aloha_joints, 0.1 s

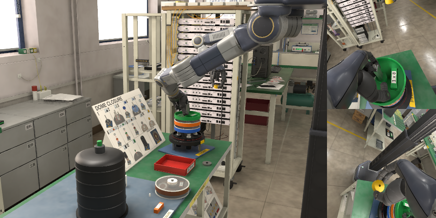R joints 54 86 -105 66 111 -107 -149, 410 -363 288, 0 0 -100, -95 32 0, 24, tips 15 25 124, 24 64 125, 6 64 126, -10 43 56, -22 42 51. L joints -5 60 -76 39 103 -58 -43, 476 -142 178, -37 -8 -93, -23 97 0, 22, tips 17 -21 107, 16 -73 108, 6 -43 74, -10 -40 66, -22 -39 59. Torso joints 770. Base. Camera -111 1341 611, 42 -87 -25, -90 -44 0
[-0.091, 1.047, -1.334, 0.673, 1.804, -1.010, -0.751, 0.23, 0.017, -0.021, 0.107, 0.016, -0.073, 0.108, 0.006, -0.043, 0.074, -0.010, -0.040, 0.066, -0.022, -0.039, 0.059, 0.946, 1.503, -1.828, 1.154, 1.939, -1.866, -2.598, 0.25, 0.015, 0.025, 0.124, 0.024, 0.064, 0.125, 0.006, 0.064, 0.126, -0.010, 0.043, 0.056, -0.022, 0.042, 0.051, 0.770, 0.000, 0.000, 0.000]

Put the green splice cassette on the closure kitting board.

[-0.112, 1.032, -1.319, 0.631, 1.808, -1.005, -0.787, 0.23, 0.017, -0.020, 0.107, 0.017, -0.072, 0.108, 0.006, -0.044, 0.074, -0.010, -0.040, 0.066, -0.021, -0.039, 0.060, 0.947, 1.503, -1.828, 1.152, 1.939, -1.867, -2.600, 0.09, 0.017, 0.037, 0.121, 0.023, 0.057, 0.123, 0.006, 0.060, 0.124, -0.011, 0.043, 0.056, -0.021, 0.042, 0.051, 0.770, 0.000, 0.000, 0.000]
